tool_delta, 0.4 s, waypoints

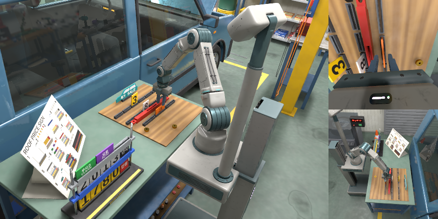R 68 975 1500, 0 100 1, 84 0 -54, 28. Base. Camera 1905, 5 56 82, 100 -9 0

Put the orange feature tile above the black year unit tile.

R499501532500501500500 B500500500
